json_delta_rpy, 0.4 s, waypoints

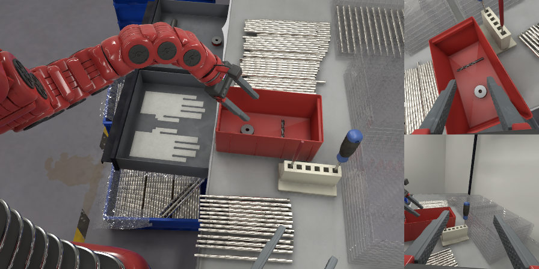R 631 49 1007, 46 88 -7, 89 -46 3, 80. L 534 448 838, 65 -1 -76, -28 -93 -22, 55. Camera 492 -147 1642, -7 52 -85, 99 12 0

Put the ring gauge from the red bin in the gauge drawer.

{"right": {"position": {"x": 0.0, "y": -0.2, "z": 0.0}, "rotation": {"roll": 0.1, "pitch": -0.1, "yaw": 0.0}}, "left": {"position": {"x": -2.6, "y": 7.4, "z": -94.0}, "rotation": {"roll": -14.3, "pitch": -3.1, "yaw": 16.4}}}
